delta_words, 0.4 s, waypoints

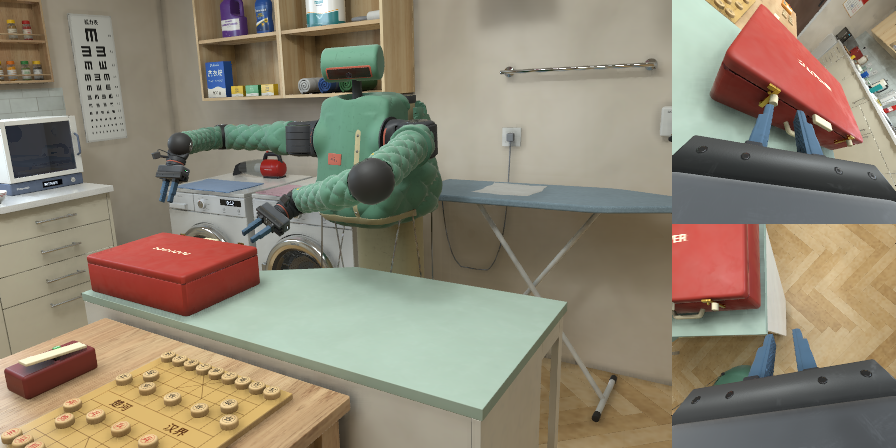R -620 375 2014, -22 86 -45, -91 -1 42, 25. L -290 450 1738, -71 36 -60, -69 -47 55, 30. Base. Camera 1375, -1 24 97, 100 5 0

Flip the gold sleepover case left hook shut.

R right 0 L left 2 up 45 away 19 tipnear 5 cw 12 tipright 23 B500500500
